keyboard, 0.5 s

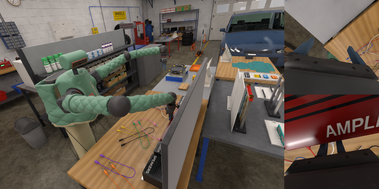R 172 772 916, 0 100 0, -48 0 -88, 25. L 203 532 1535, -1 100 0, 10 0 -99, 110. Base. Camera 814, -5 49 87, 100 10 0

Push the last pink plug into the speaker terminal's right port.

R> a4 r20 w1 L> a1 w1
